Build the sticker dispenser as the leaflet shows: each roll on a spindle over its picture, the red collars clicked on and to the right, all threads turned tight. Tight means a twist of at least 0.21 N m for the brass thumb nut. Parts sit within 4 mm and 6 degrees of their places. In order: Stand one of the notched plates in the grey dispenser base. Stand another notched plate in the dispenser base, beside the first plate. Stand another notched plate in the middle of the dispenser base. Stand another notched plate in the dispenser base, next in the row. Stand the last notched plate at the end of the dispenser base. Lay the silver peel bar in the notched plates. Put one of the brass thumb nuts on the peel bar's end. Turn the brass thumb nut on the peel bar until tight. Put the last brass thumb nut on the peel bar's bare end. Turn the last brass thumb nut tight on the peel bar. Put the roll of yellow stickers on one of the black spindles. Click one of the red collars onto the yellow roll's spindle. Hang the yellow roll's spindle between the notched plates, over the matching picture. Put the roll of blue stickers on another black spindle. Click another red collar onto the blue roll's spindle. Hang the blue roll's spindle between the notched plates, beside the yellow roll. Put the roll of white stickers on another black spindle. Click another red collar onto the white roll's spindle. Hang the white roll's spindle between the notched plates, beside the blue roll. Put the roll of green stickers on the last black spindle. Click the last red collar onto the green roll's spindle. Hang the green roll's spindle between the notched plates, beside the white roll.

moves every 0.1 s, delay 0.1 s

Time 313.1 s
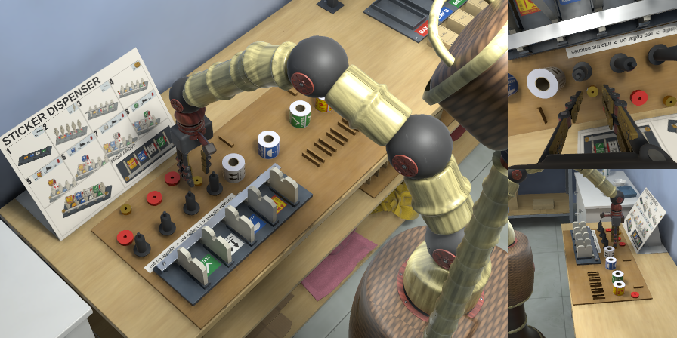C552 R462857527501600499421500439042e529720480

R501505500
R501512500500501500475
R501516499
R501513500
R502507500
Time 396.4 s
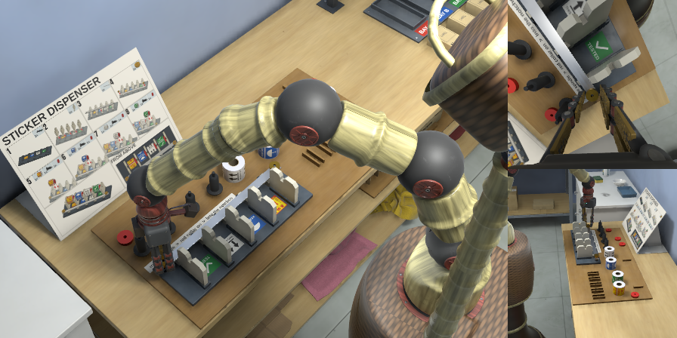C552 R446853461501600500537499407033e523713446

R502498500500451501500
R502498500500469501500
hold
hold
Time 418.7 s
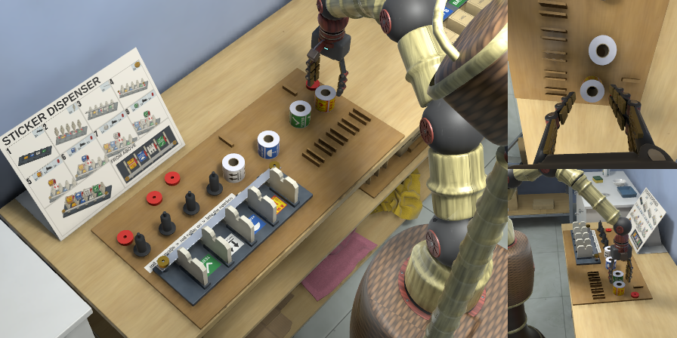C552 R548848595501600500418501557072e573719512

R500508498
R500517498
R500521499500500500475
R500520498
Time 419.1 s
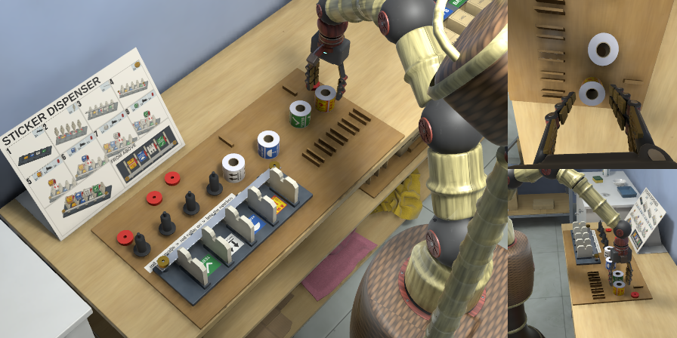C552 R548853595501600500418501557072e573721513

R500512499
hold
R501499498
hold
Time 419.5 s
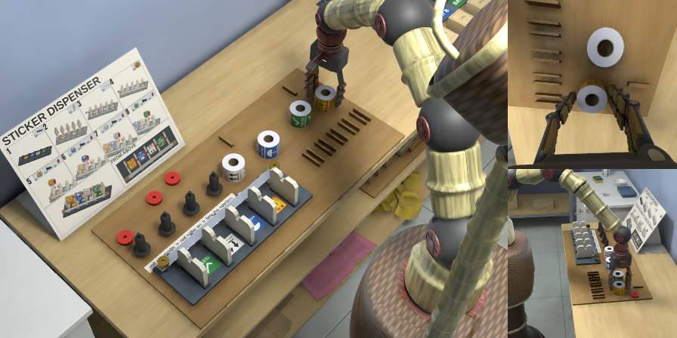C552 R548858595501600500418501557068e572724515

hold
hold
hold
R500492499
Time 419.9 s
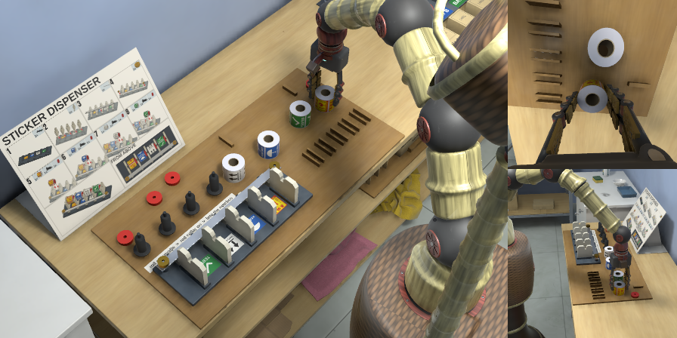C552 R548858595501600500418501557056e572724515

R500484498
R498469496
R494459491
R483459481
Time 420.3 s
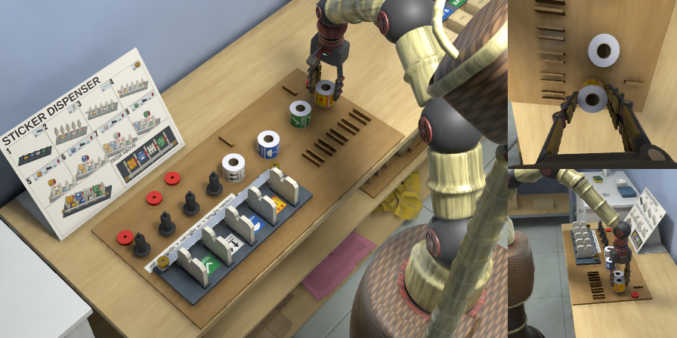C552 R548850595501600500418500557056e573721513

R472469470
R464482463
R461491460499500500500
R461495459
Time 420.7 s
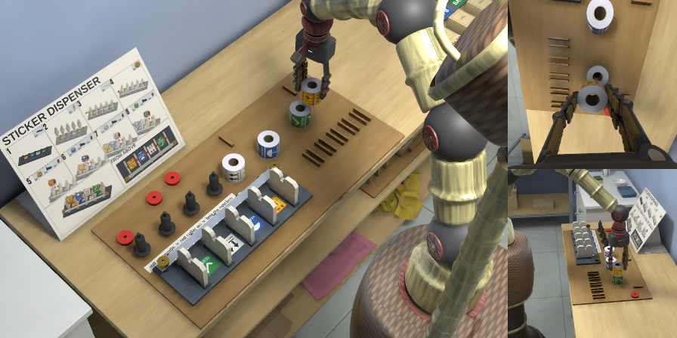C552 R535840582501600501418501557056e569711502

R461494460
R462494460
R462494459
R461495458
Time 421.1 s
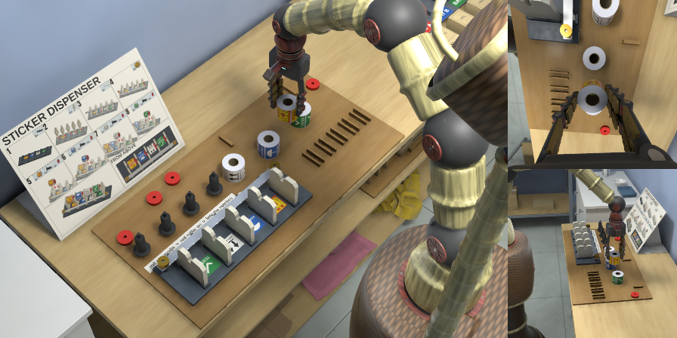C552 R519838565501600500418501557056e563706493

R460494459
R461495459499500501500
R461494460
R462495460
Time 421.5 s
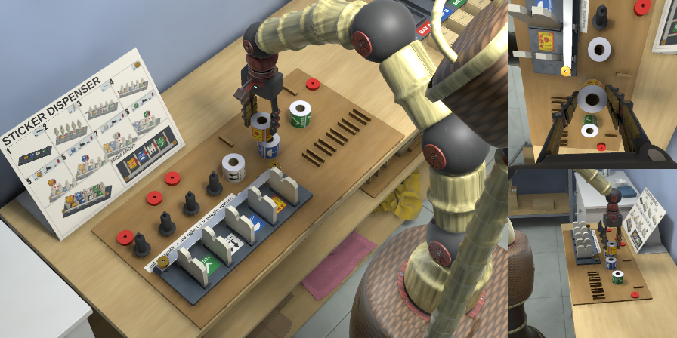C552 R502837548501600500418501557056e556704484

R461494460
R461494460
R462494460
R464495463
